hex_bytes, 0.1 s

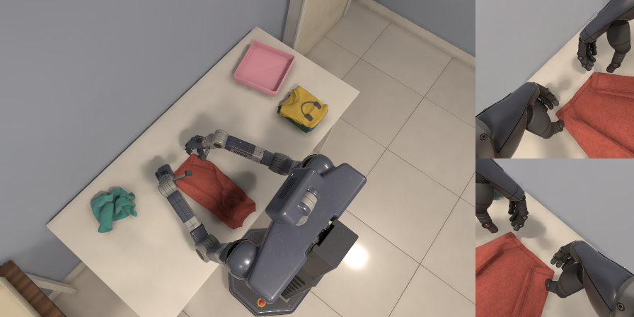R -174 1684 775, -10 99 -11, -90 -4 44, 33, tips 15 23 124, 21 71 125, 4 72 125, -12 72 122, -28 73 109. L -277 1683 658, 10 99 11, 48 5 -87, 31, tips 15 -25 124, 21 -70 125, 4 -71 125, -13 -72 122, -28 -73 109. Base. Camera 1747, 2 91 41, 100 -2 0

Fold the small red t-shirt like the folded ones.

7E782388081B800803B5F8048407F18007DA7F38007F47F38008008008008008007ED7DB877800800800ABA80381C7FE8008008008008117FD800800800800800800800800800
